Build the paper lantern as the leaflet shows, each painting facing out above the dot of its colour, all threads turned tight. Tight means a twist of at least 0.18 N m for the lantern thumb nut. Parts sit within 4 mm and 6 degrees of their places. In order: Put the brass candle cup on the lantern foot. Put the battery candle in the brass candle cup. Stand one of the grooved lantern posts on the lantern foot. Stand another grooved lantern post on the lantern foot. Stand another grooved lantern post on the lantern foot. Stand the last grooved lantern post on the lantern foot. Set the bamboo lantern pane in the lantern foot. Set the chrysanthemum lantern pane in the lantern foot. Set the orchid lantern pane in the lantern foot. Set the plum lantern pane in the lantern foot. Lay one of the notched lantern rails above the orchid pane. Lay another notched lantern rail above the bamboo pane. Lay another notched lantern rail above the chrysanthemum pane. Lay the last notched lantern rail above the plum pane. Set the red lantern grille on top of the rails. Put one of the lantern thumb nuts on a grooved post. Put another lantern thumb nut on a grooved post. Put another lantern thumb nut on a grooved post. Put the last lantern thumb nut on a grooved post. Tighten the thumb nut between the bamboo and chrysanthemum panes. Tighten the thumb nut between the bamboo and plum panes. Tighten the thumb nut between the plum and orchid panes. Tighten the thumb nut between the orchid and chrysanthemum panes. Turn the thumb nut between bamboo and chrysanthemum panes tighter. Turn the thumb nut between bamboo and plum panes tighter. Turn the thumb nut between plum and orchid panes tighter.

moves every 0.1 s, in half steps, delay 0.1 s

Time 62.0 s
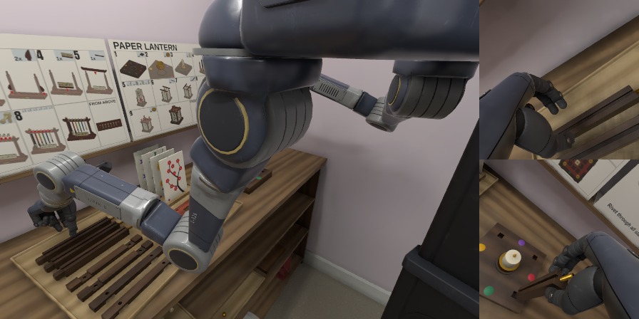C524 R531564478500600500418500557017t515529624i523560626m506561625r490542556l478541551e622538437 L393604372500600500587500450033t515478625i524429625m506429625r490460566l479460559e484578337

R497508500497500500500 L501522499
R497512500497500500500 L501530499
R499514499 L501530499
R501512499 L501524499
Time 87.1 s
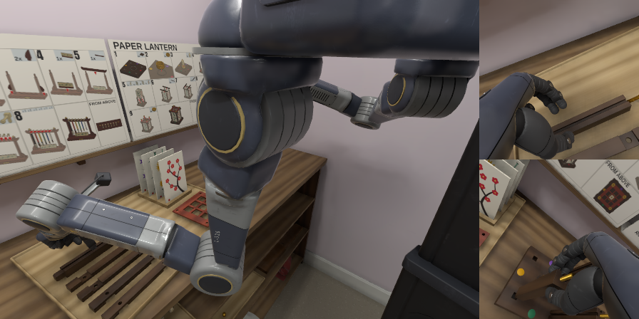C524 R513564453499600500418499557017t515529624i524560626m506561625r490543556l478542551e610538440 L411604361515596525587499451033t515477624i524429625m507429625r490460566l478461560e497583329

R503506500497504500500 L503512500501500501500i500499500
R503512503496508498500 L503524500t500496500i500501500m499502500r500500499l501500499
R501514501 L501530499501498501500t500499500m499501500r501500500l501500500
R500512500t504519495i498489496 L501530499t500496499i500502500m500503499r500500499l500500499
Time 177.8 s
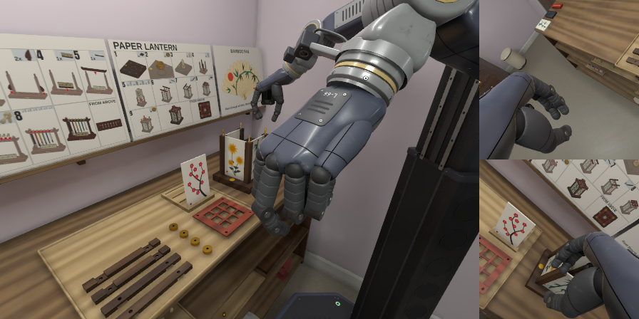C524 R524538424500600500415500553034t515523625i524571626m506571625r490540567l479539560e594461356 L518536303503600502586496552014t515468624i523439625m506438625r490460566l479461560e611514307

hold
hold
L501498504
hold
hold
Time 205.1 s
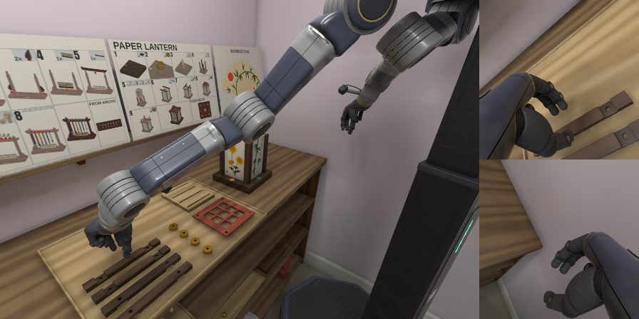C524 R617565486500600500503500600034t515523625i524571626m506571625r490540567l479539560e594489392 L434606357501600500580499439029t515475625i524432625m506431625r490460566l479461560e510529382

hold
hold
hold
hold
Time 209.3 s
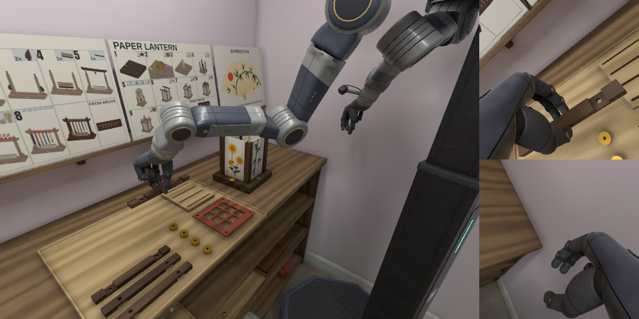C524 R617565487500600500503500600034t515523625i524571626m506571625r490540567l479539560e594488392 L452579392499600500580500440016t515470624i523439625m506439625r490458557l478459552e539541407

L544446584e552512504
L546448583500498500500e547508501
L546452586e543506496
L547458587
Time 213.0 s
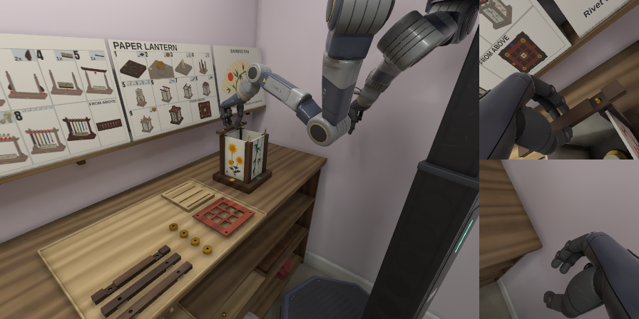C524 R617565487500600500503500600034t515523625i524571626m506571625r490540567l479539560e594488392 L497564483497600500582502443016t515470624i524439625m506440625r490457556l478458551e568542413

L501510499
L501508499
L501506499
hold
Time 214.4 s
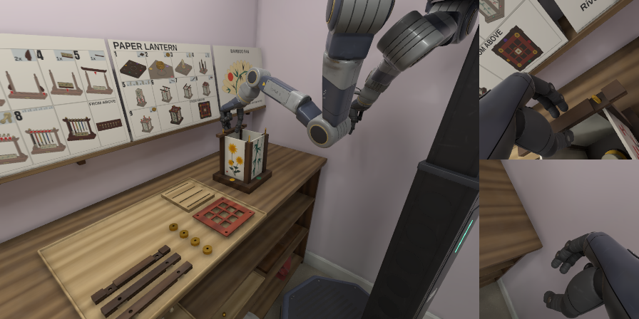C524 R617565487500600500503500600034t515523625i524571626m506571625r490540567l479539560e594488392 L497566483497600500582502443027t515476625i524433625m506434626r490458557l478458551e568543412

Lr500501503l500501503
Lr500500502l501502503
Lt500499500r500500502l501501503
L501494499r500500502
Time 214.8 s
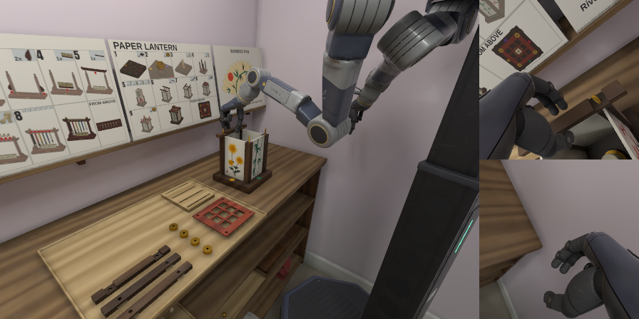C524 R617565487500600500503500600034t515523625i524571626m506571625r490540567l479539560e594488392 L497566483497600500582502443030t515476625i524431625m506431626r490460562l479461556e568543412

L503474494r500500502l500500502e507496513
L502454485r500500502
L499460449500502500500r500500502l500500501
L497480414
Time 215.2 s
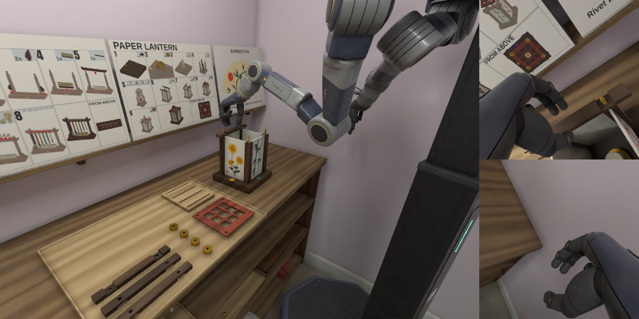C524 R617565487500600500503500600034t515523625i524571626m506571625r490540567l479539560e594488392 L497560480497600501582503443029t515475625i524431625m506431626r490460565l479461559e569542414

L496496398
L496504395
L496508395499502499500
L495508396
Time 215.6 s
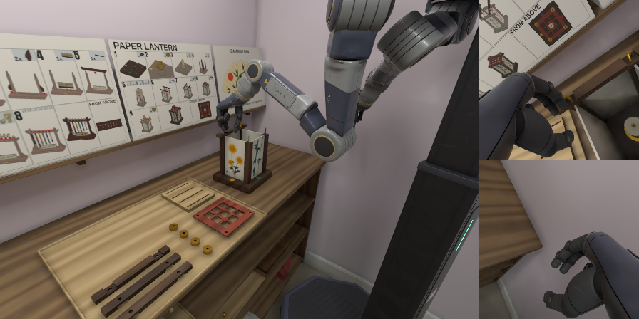C524 R617565486500600500503500600034t515523625i524571626m506571625r490540567l479539560e594488392 L496560455497600501582503442029t515475625i524431625m506431626r490460566l479461559e566548392

L495508396
L495508396
L492510396500502497500e491478378
L489514399e502468387
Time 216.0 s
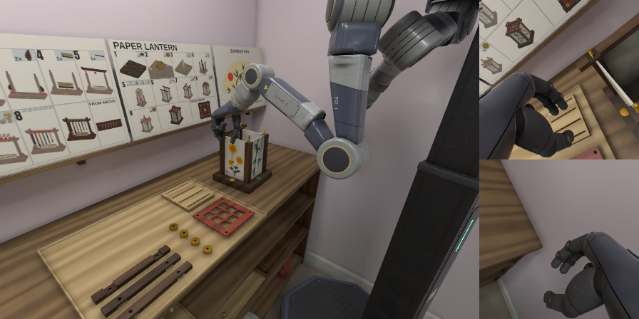C524 R617565487500600500503500600034t515523625i524571626m506571625r490540567l479539560e594488392 L494562436498600500581502442029t515475625i524431625m506431626r490460566l479461559e563547372

L479522403
L470532408
L461540416
L455544422500502500500
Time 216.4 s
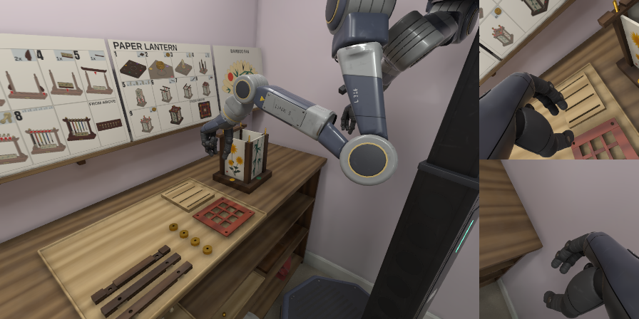C524 R617565486500600500503500600034t515523625i524571626m506571625r490540567l479539560e594488392 L488568415499600501581501441029t515475625i524431625m506431626r490460566l479461559e565540352

L451546423
L450546424e488486475
L451546426
L451546426499500501500
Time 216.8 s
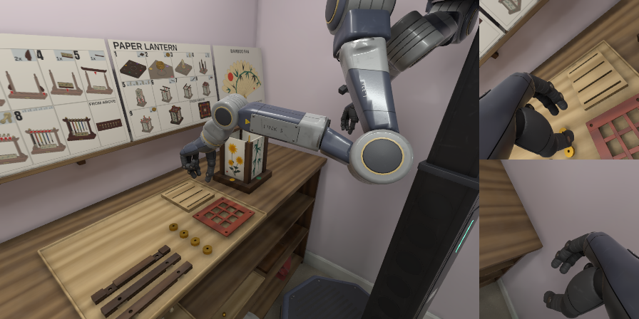C524 R617565487500600500503500600034t515523625i524571626m506571625r490540567l479539560e594488392 L477578398499600501580501440029t515475625i524431625m506431626r490460566l479461559e565537345

L451546426
L451546426500502500500
L451548426
L451548426
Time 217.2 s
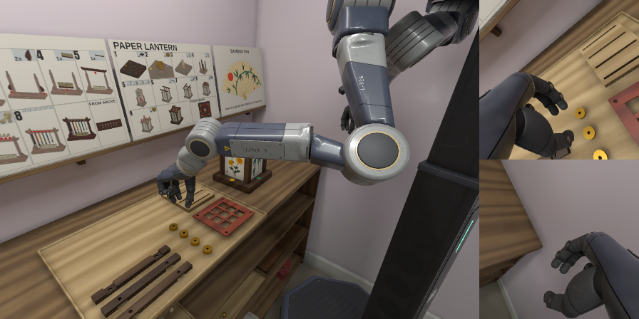C524 R617565487500600500503500600034t515523625i524571626m506571625r490540567l479539560e594488392 L465589382500600500580500439029t515475625i524431625m506431626r490460566l479461559e559534341

L456552432499500501500
L463554442
L479552468
L495542488
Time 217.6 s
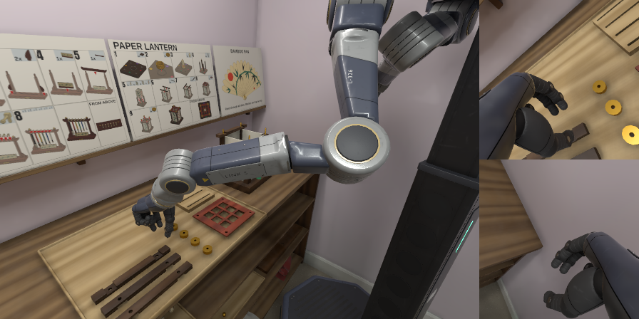C524 R617565486500600500503500600034t515523625i524571626m506571625r490540567l479539560e594488392 L456601368500600500580500439029t515475625i524431625m506431626r490460566l479461559e550531338

L501524499500500500500
hold
hold
hold
L506512500
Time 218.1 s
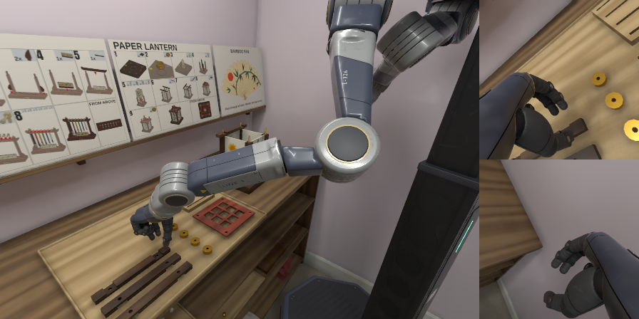C524 R617565487500600500503500600034t515523625i524571626m506571625r490540567l479539560e594488392 L455605367500600500579500439029t515475625i524431625m506431626r490460566l479461559e547532340

L506526500
L504532502
L503530500
L501524499
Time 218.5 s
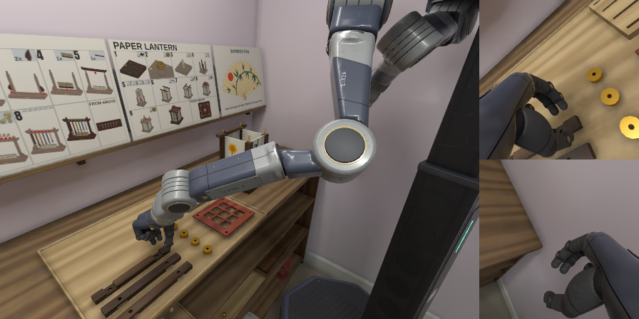C524 R617565487500600500503500600034t515523625i524571626m506571625r490540567l479539560e594488392 L456610367500600500579500439029t515475625i524431625m506431626r490460566l479461559e547533341

L501516499499500501500
L503508500
hold
hold
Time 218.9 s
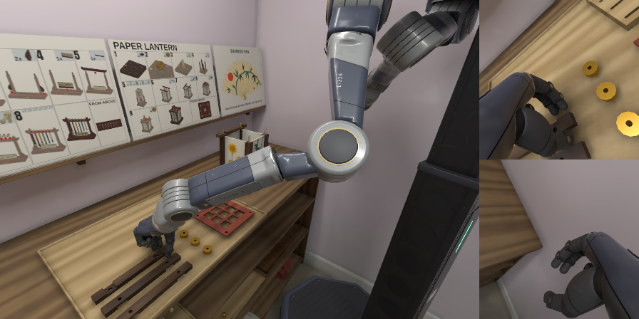C524 R617565487500600500503500600034t515523625i524571626m506571625r490540567l479539560e594488392 L456614367500600500579500439029t515475625i524431625m506431626r490460566l479461559e546533343

Lt500495500i500504500m500505500
Lt500494500i500505500
Li500505500m500506500
Lt500494500i500505500m500506500
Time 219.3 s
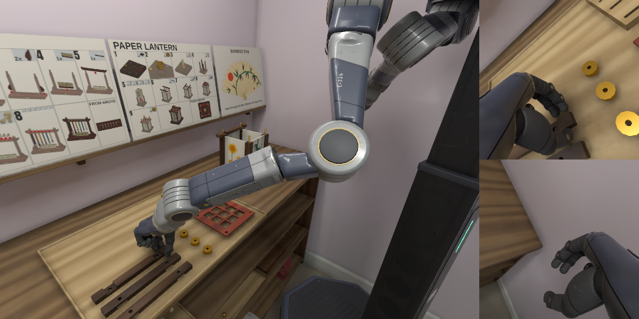C524 R617565487500600500503500600034t515523625i524571626m506571625r490540567l479539560e594488392 L456614367500600500579500439021t515472625i524436625m506436626r490460566l479461559e546533343

Lt500494500i500505500m500506500
L501500501t500498499i500505500m500503499
L501500501t500494498i499502499
Lt501487496i499503498m500505497r500500499l500499499
Lt502480494i499506498m500507497r500500497l501500497
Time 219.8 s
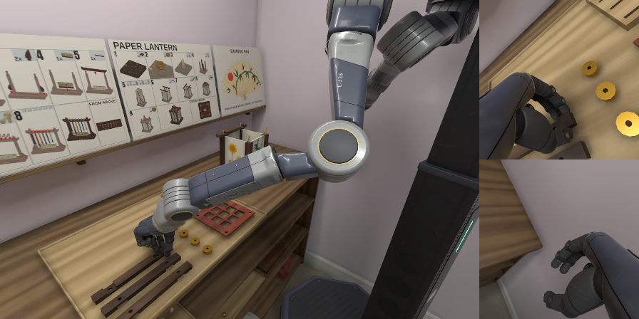C524 R617565487500600500503500600034t515523625i524571626m506571625r490540567l479539560e594488392 L456614367500600500579500439017t515471625i524439625m506439625r490460566l479461559e546533343

Lt502480494i499507498m500508497l501500497
L501494501i499508498r500500497l501500497
L501470501r500500497l500500497
L506444503m499509496
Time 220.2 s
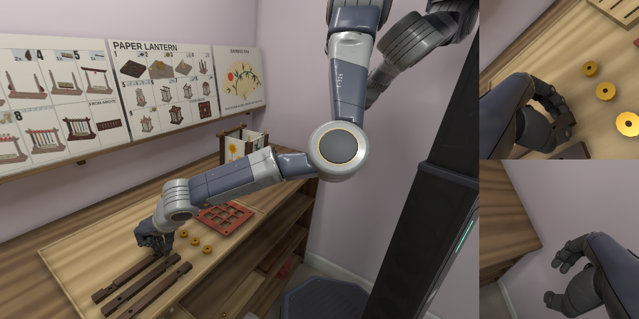C524 R617565486500600500503500600034t515523625i524571626m506571625r490540567l479539560e594488392 L456614367500600500579500439015t515469624i524439625m506439626r490460562l479461556e546533343

L523426519t502483495r500500497l500500498
L545422537e554502491
L560430554i498508497r500499497l500499498
L569442564
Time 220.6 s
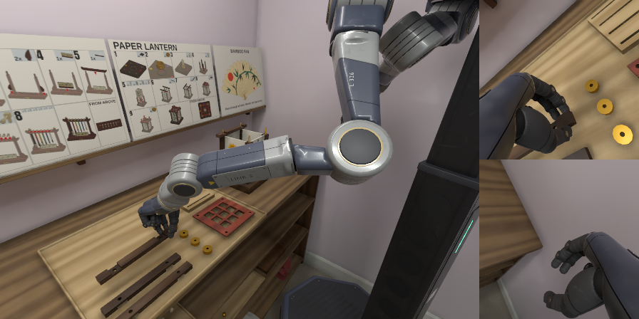C524 R617565486500600500503500600034t515523625i524571626m506571625r490540567l479539560e594488392 L460600371499600500579500439015t515469625i524439626m506439626r491460559l479461553e554532339

L572448570
L571450568501498499500m500509496r499499499l500499499
L572450567
L573450568
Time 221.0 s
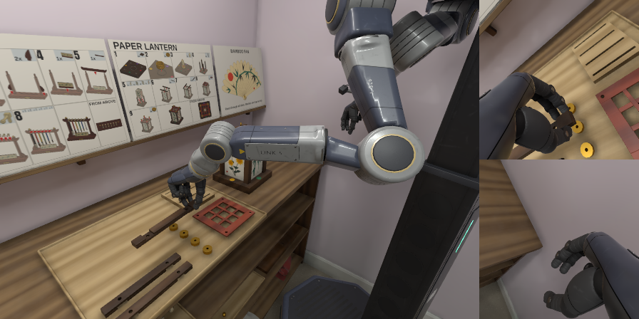C524 R617565487500600500503500600034t515523625i524571626m506571625r490540567l479539560e594488392 L475588386499600500580501440015t515469625i524439625m506439626r490459557l479460552e568535343

L573450568r500499499l500499499
L573450568
L573450568
L571450568
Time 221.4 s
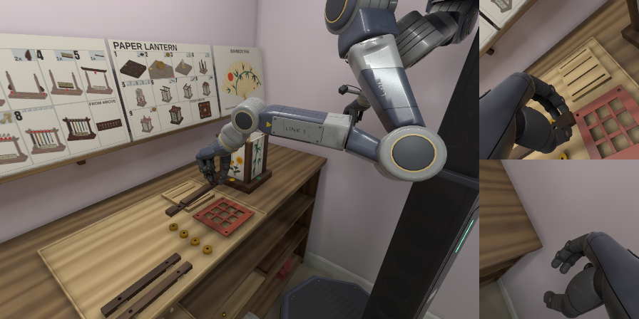C524 R617565487500600500503500600034t515523625i524571626m506571625r490540567l479539560e594488392 L491577400499600500580501440015t515469625i524439625m506439626r490458556l478458551e577534344

L571450568499498499500e503500500
L570452571
L564458579
L559464585
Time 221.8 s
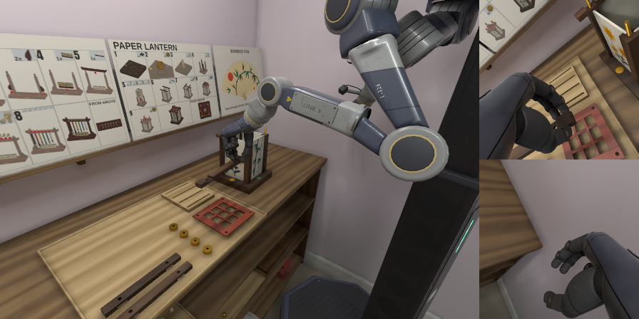C524 R617565486500600500503500600034t515523625i524571626m506571625r490540567l479539560e594488392 L506566415499600499581500441015t515469625i524439625m506439626r490457556l478458551e579534345

L551470591
L544478598
L541482601500498500500
L538482601
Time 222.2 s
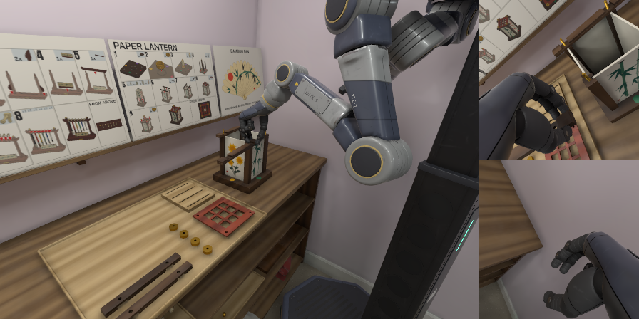C524 R617565486500600500503500600034t515523625i524571626m506571625r490540567l479539560e594488392 L517560435500600500581500441015t515469625i524439625m506439626r490457556l478458551e570542357

L538482601
L539484599
L539484599501500499500
L538484601
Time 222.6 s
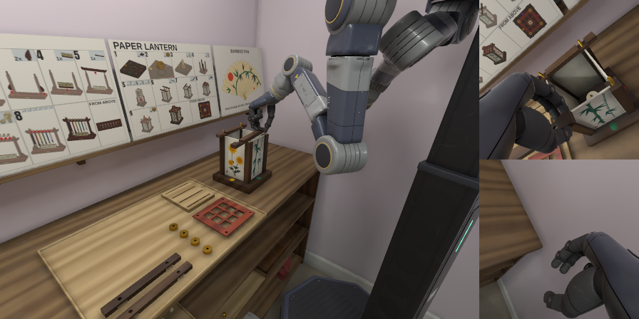C524 R617565487500600500503500600034t515523625i524571626m506571625r490540567l479539560e594488392 L525556458500600499582500442015t515469625i524439625m506439626r490457556l478458551e562548379

L537488596500498500500
L534496585
L523514555
L510530523
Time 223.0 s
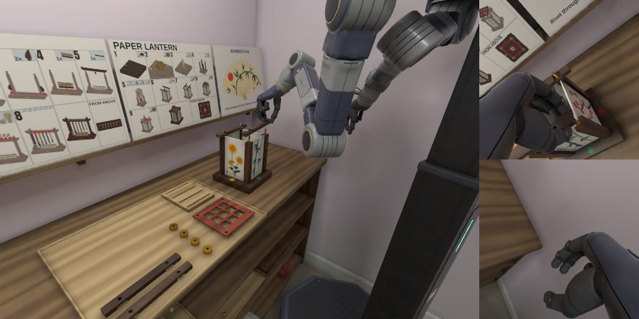C524 R617565487500600500503500600034t515523625i524571626m506571625r490540567l479539560e594488392 L533554479500600499582500443015t515469625i524439625m506439626r490457556l478458551e560547399

L505522506
L501508499
hold
Lt501483494r500499500
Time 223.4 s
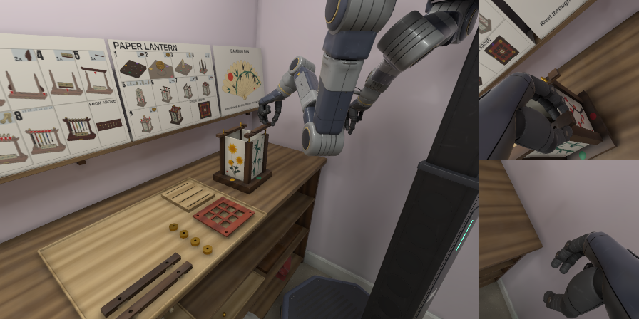C524 R617565487500600500503500600034t515523625i524571626m506571625r490540567l479539560e594488392 L534559482500600500582500443015t515469625i524439625m506439625r490457556l478458551e560547399

hold
L501498499
L500498497500502503500
L500498497498504507500
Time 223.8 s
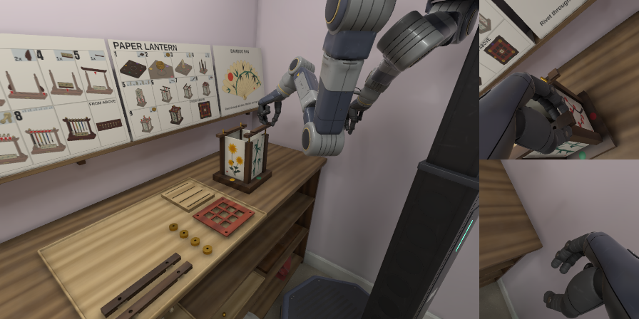C524 R617565487500600500503500600034t515523625i524571626m506571625r490540567l479539560e594488392 L534559482500600500582500443015t515469624i524439625m506439625r490457556l478458550e560547399

L500500497498504507500
L500504497
L500508500
L500512500
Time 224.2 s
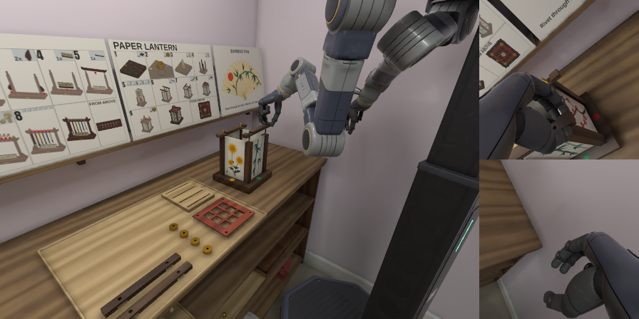C524 R617565487500600500503500600034t515523625i524571626m506571625r490540567l479539560e594488392 L534559482496600499581502441015t515469624i524439625m506439625r490457556l478458550e560547398

L501510499
hold
hold
hold
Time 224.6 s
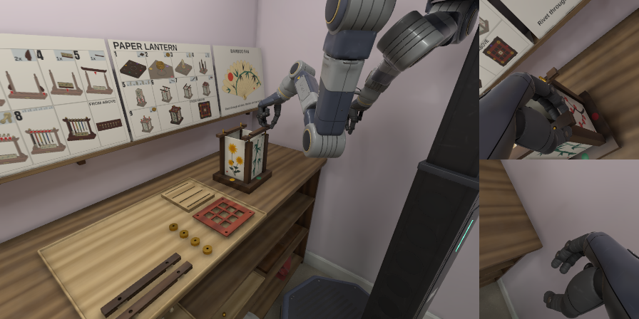C524 R617565487500600500503500600034t515523625i524571626m506571625r490540567l479539560e594488392 L533561482496600499581502441015t515469624i524439625m506439625r490457556l478458550e560547397

L501502499
L501508499499500501500
L501514499498500504500
L503518500498500504500
L504516499
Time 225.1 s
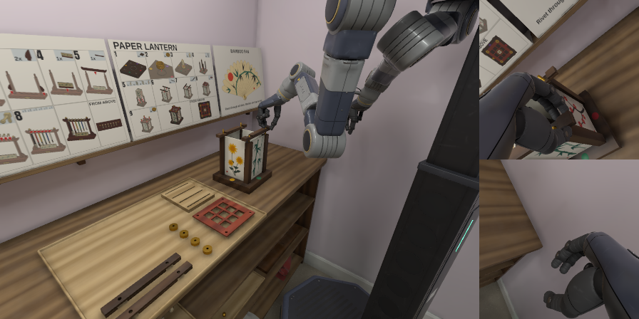C524 R617565487500600500503500600034t515523625i524571626m506571625r490540567l479539560e594488392 L533563482495600498581503441015t515469624i524439625m506439625r490457556l478458550e560547396

L501512499499498501500
L501508499
L501504499
hold
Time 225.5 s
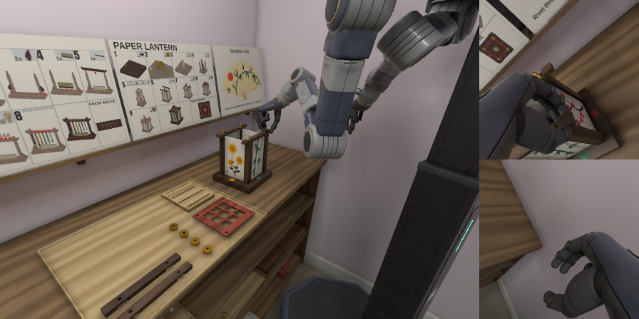C524 R617565487500600500503500600034t515523625i524571626m506571625r490540567l479539560e594488392 L533566482494600497581503442015t515469624i524439625m506439625r490457556l478458550e560547396

L501500499
hold
hold
Lt500491498i500504499m500505498
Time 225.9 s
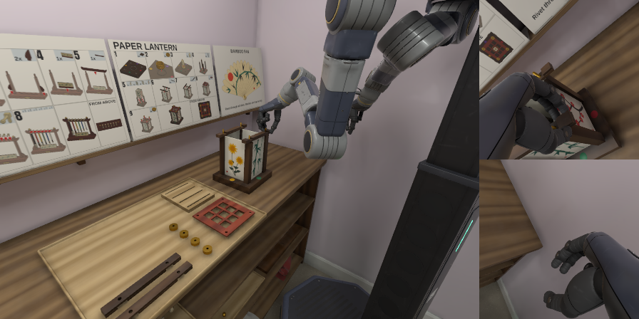C524 R617565487500600500503500600034t515523625i524571626m506571625r490540567l479539560e594488392 L534567482494600497581503442015t515469624i524439625m506439625r490457556l478458550e560547396

Lt500499500i500501500m500501500
Lt500501500i500498500m500498500
Lt500502500i500497500m500497500
Lt500503500i500496500m500496500
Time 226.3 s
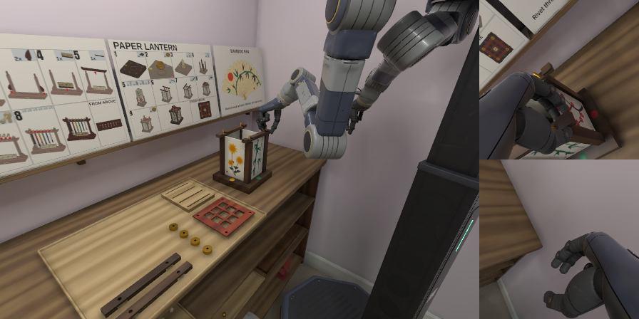C524 R617565487500600500503500600034t515523625i524571626m506571625r490540567l479539560e594488392 L533566482494600497581503442018t515471625i524438625m506438626r490457556l478458550e560547396

Lt500506500i500494500m500493500r500501502l500501501
Lt500504500m500495500r500500504l501502505
Lr500501504l500501504
Lr500503504l501502504
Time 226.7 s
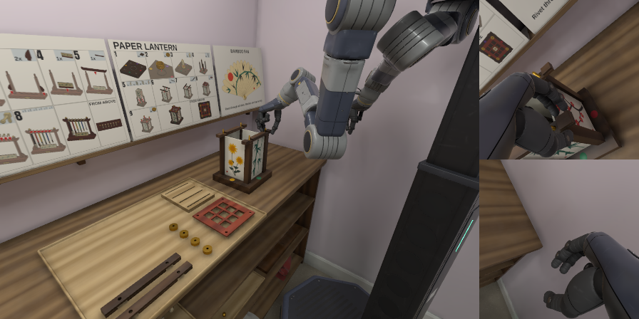C524 R617565487500600500503500600034t515523625i524571626m506571625r490540567l479539560e594488392 L533567482494600497581503442029t514476625i524432625m506431626r490457558l478460552e560547396

Lr500503504l501501504
Lt501500500r500501505l501501504
L501498499
L501488499r500500502
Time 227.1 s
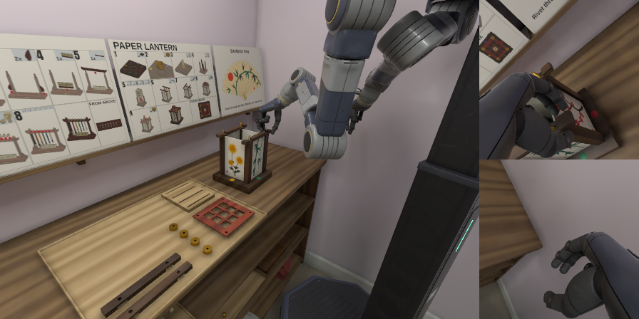C524 R617565487500600500503500600034t515523625i524571626m506571625r490540567l479539560e594488392 L533567482494600497581503442030t515476625i524431625m506431626r490460564l479461558e560547396

L501470499r500500501l500500501
L503452500
L501440499
L501440499
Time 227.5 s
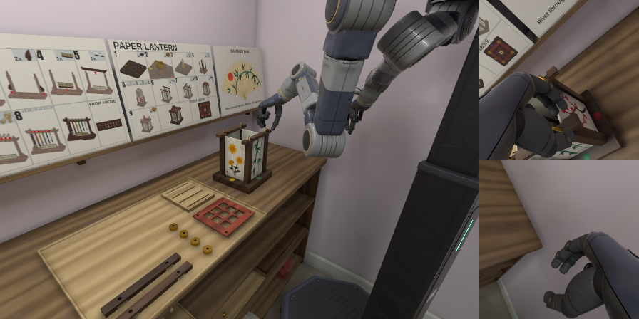C524 R617565487500600500503500600034t515523625i524571626m506571625r490540567l479539560e594488392 L533561482494600497581503442030t515476625i524431625m506431626r490460566l479461559e560547398

L501452499
L503470497
hold
hold
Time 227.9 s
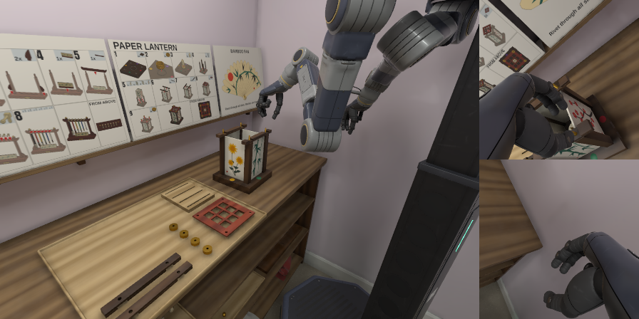C524 R617565487500600500503500600034t515523625i524571626m506571625r490540567l479539560e594488392 L534551482494600497581503442030t515476625i524431625m506431626r490460566l479461560e559546404

hold
hold
hold
L494498500499500501500
L479498498497498503500
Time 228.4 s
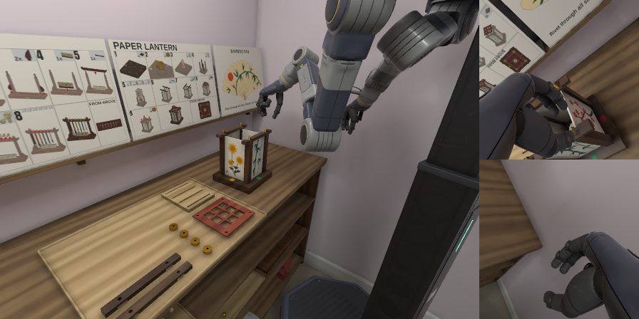C524 R617565487500600500503500600034t515523625i524571626m506571625r490540567l479539560e594488392 L533550482494600496581503442030t515476625i524431625m506431626r490460566l479461560e559546404

L458500492494496503500
L436502486491492502500e499496511
L412502478490490504500e498496515
L393504466486488502500e491494519
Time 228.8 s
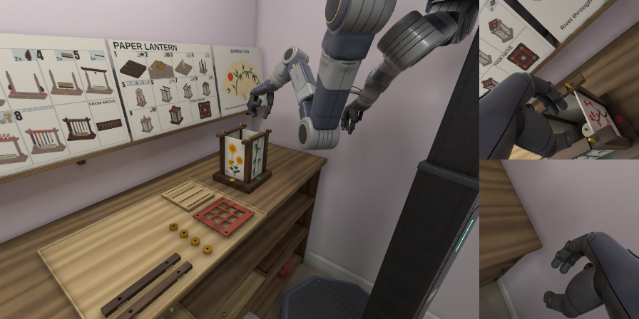C524 R617565487500600500503500600034t515523625i524571626m506571625r490540567l479539560e594488392 L522551480492599491584502445030t515476625i524431625m506431626r490460566l479461560e559545406

L375506449484486501500e485492522
L363508430480486499500e479490525
L357512409478484496500e472488526
L355518386479484492500e466486525
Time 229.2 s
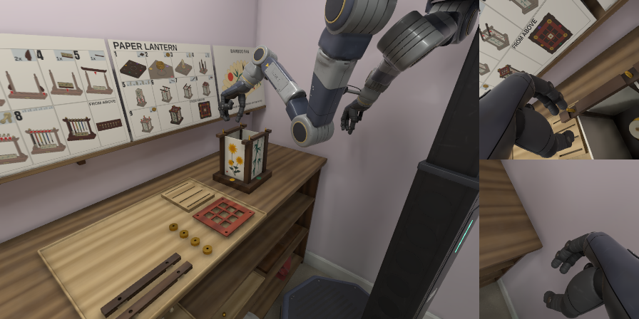C524 R617565487500600500503500600034t515523625i524571626m506571625r490540567l479539560e594488392 L493553467495597477589494454030t515476625i524431625m506431626r490460566l479461560e556543411

L362524364481484488500e461484525
L372530343481486485500e455482525
L389536325484488479500e447478522
L412544312488490475500e440476517
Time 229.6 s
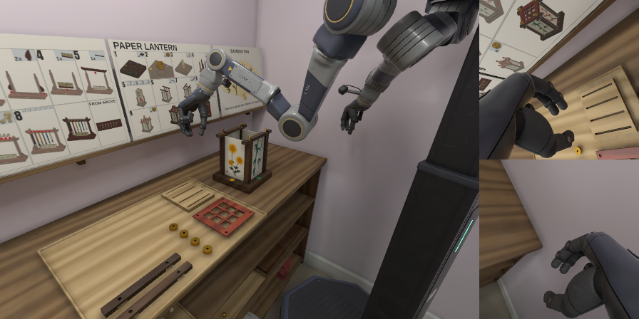C524 R617565487500600500503500600034t515523625i524571626m506571625r490540567l479539560e594488392 L464559436509592463592477467030t515476625i524431625m506431626r490460566l479461560e547540417

L438550308493492474500e436474510
L463556309501496475500e431472501
L487562317508500476500e428470493
L507566333514502479500e427468485
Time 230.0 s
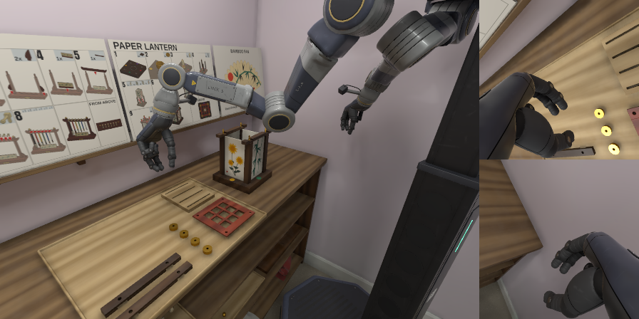C524 R617565487500600500503500600034t515523625i524571626m506571625r490540567l479539560e594488392 L452570394530588462586458472030t515476625i524431625m506431626r490460566l479461560e532534419

L521566354518504484500e427464477
L530566375522508488500e428464468
L534564398526510495500e431464460
L529558419525510504500e437462455
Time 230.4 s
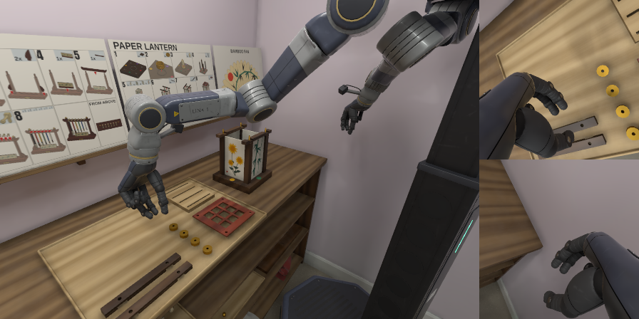C524 R617565487500600500503500600034t515523625i524571626m506571625r490540567l479539560e594488392 L457586364540588474579453461030t515476625i524431625m506431626r490460566l479461560e516526414

L521550437526510511500e443460449
L513542452523512517500e449464444
L506534462519510521500e457466444
L497524470516508523500e463466445
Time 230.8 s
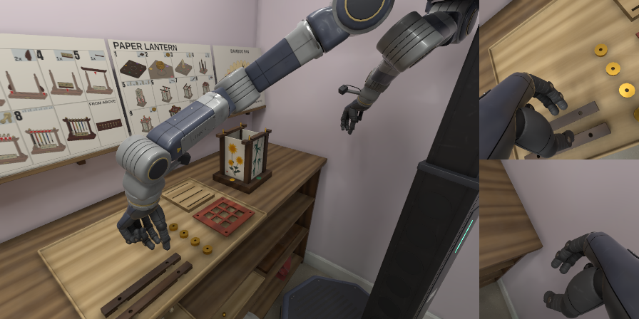C524 R617565487500600500503500600034t515523625i524571626m506571625r490540567l479539560e594488392 L460597352530595489579469448030t515476625i524431625m506431626r490460566l479461560e503518403

L490516477514508525500e468470445
L485510481512508525500e477474448
L484504482507506523500e482476454
L482500484505504520500e488480460
